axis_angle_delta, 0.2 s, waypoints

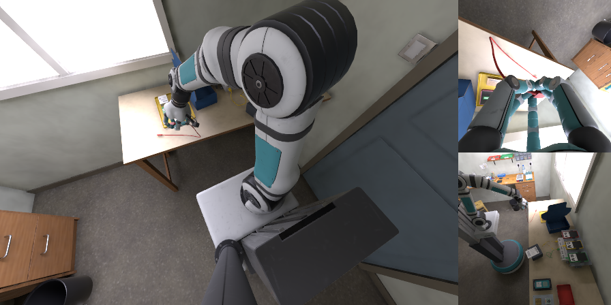R 502 184 1048, 19 33 -93, 46 81 38, 16, tips 0 -11 144, 11 -3 144, 14 11 146, -15 13 146, -10 -3 144. Base. Camera -1 159 1610, 42 -21 -89, -44 -90 0

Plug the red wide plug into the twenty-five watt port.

position: 0.0 0.0 2.7; rotation: -0.88 -0.09 0.46 0.9; gripper: 0.2; thumb: 0.0 0.2 -0.1; index: -0.5 0.1 -0.3; middle: -0.9 -0.5 -0.5; ring: 1.0 -0.6 -0.5; little: 0.4 0.1 -0.2
base: 0.0 0.0 0.0
